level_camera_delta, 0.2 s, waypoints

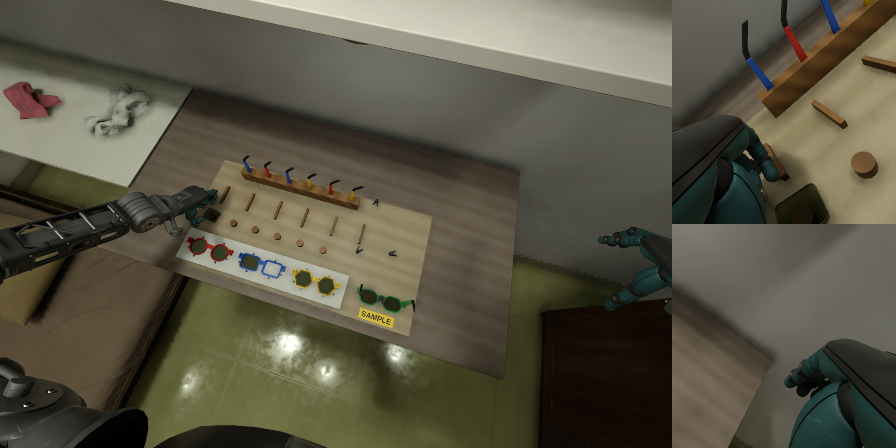R 476 480 99, 0 100 0, 30 0 96, 96, tips 15 -12 123, 21 106 124, 4 106 125, -13 107 122. L -391 781 343, 0 100 0, -45 0 -89, 27, tips 16 -18 106, 16 -76 107, 7 -44 74, -10 -40 66. Base. Head 17 69. Camera 821, 0 93 36, 100 0 0

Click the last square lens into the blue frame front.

R500500500t500500500 L503522499500501500501t500500500i500500500m500501500r500500500
